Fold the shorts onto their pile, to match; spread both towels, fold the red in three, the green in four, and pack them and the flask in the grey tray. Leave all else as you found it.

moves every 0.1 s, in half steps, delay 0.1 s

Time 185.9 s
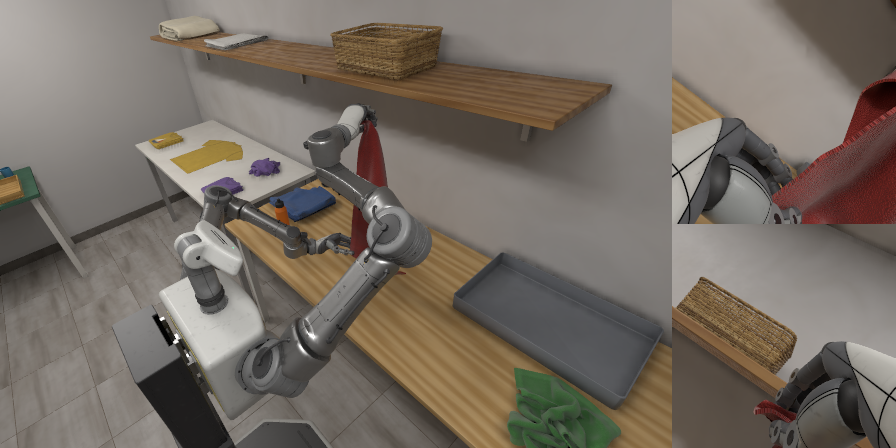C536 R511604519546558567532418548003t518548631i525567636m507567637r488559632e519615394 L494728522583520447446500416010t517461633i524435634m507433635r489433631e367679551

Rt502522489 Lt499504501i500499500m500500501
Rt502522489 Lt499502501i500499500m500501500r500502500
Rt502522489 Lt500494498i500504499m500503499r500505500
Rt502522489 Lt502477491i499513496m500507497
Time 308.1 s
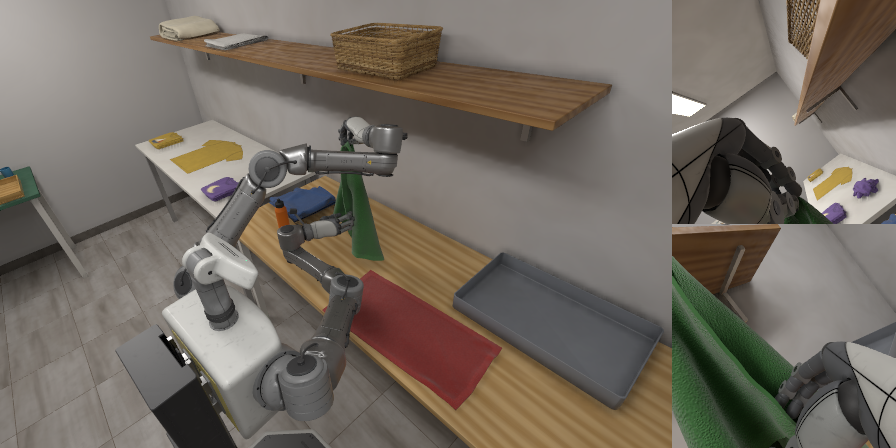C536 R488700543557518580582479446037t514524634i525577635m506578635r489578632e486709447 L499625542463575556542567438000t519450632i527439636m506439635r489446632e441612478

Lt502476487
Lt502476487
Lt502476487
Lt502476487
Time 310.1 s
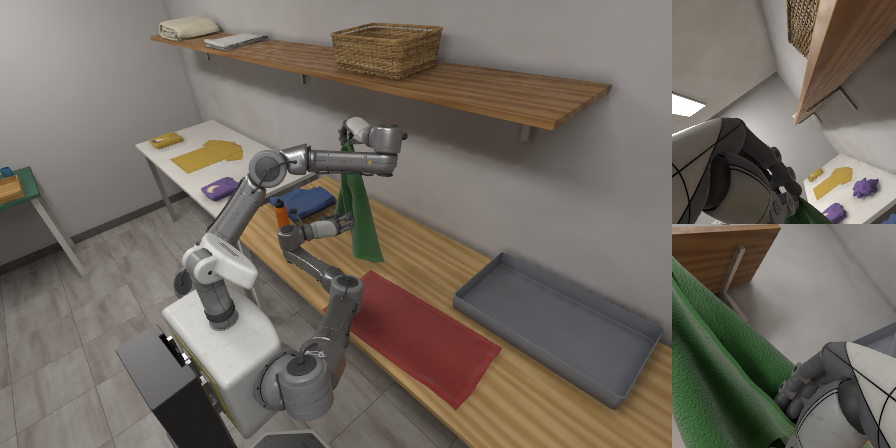C536 R488700543557518580582479446037t514524634i525577635m506578635r489578632e486709447 L499625542463575556542567438000t519450632i527439636m506439635r489446632e441612478

Lt502476487
Lt502476487
Lt502476487
Lt502476487
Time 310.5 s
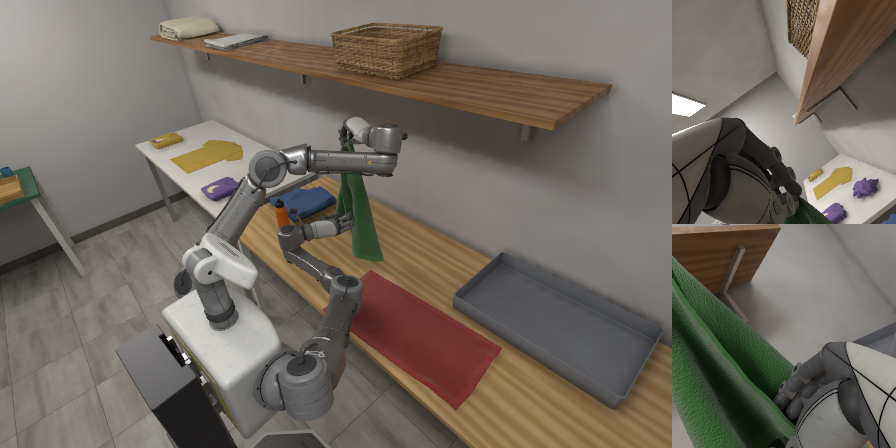C536 R488700543557518580582479446037t514524634i525577635m506578635r489578632e486709447 L499625542463575556542567438000t519450632i527439636m506439635r489446632e441612478

Lt502476487
Lt502476487
Lt502476487
Lt502476487
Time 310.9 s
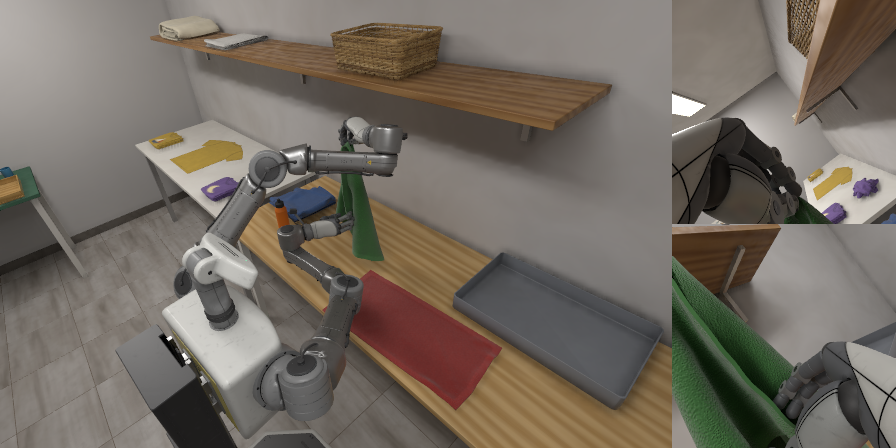C536 R488700543557518580582479446037t514524634i525577635m506578635r489578632e486709447 L499625542463575556542567438000t519450632i527439636m506439635r489446632e441612478

Lt502476487
Lt502476487
Lt502476487
Lt502476487
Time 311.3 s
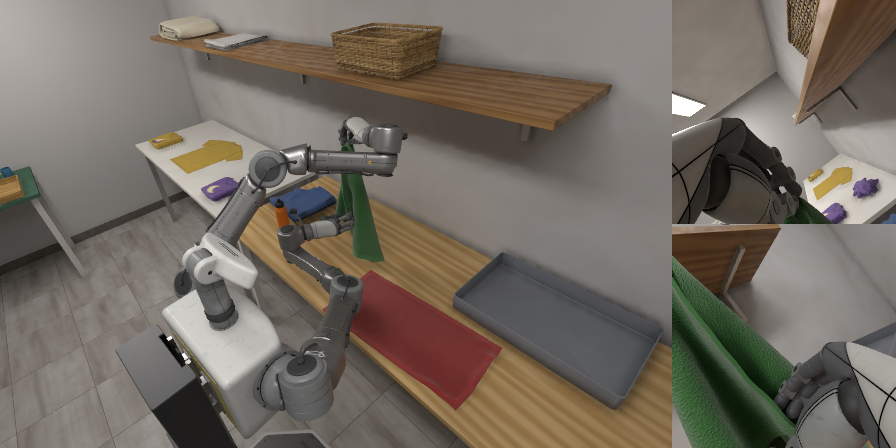C536 R488700543557518580582479446037t514524634i525577635m506578635r489578632e486709447 L499625542463575556542567438000t519450632i527439636m506439635r489446632e441612478

Lt502476487
Lt502476487
Lt502476487
Lt502476487
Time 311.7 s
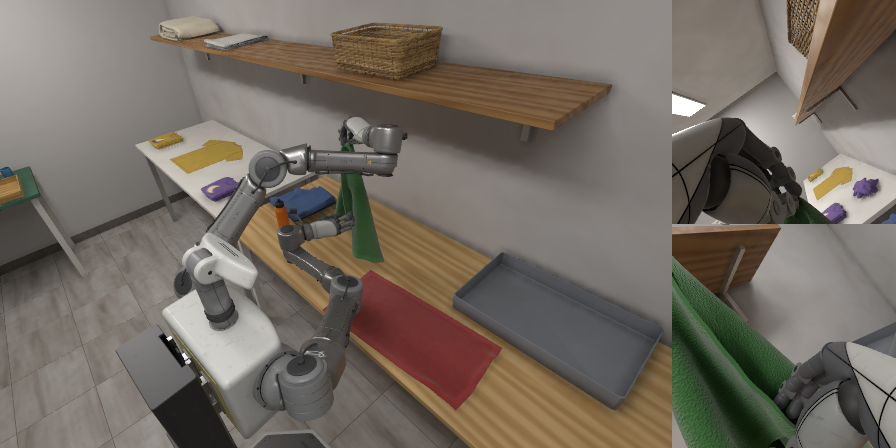C536 R488700543557518580582479446037t514524634i525577635m506578635r489578632e486709447 L499625542463575556542567438000t519450632i527439636m506439635r489446632e441612478

Lt502476487
Lt502476487
Lt502476487
Lt502476487
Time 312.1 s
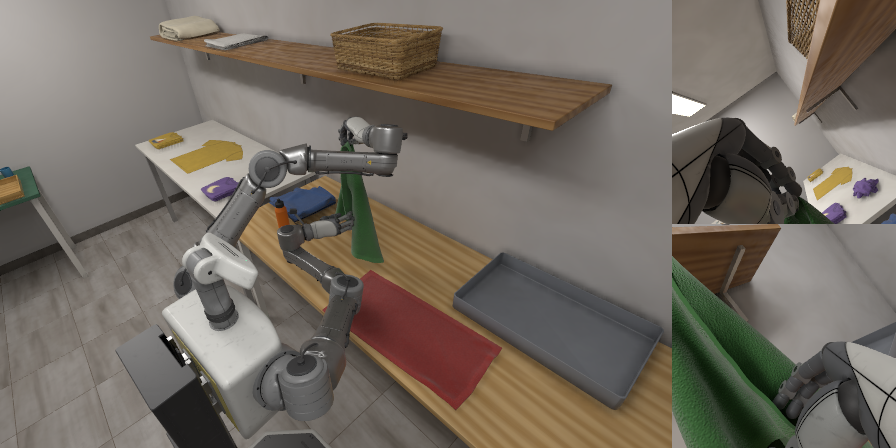C536 R488700543557518580582479446037t514524634i525577635m506578635r489578632e486709447 L499625542463575556542567438000t519450632i527439636m506439635r489446632e441612478

Lt502476487
Lt502476487
Lt502476487
Lt502476487
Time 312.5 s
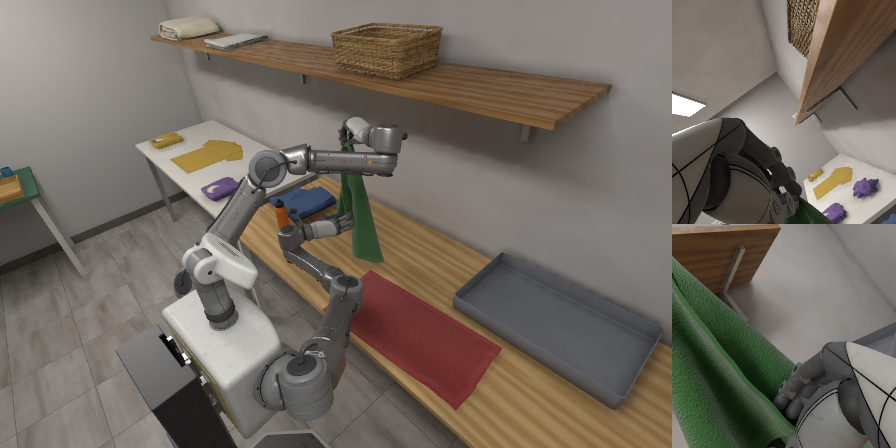C536 R488700543557518580582479446037t514524634i525577635m506578635r489578632e486709447 L499625542463575556542567438000t519450632i527439636m506439635r489446632e441612478

Lt502476487
Lt502476487
Lt502476487
Lt502476487
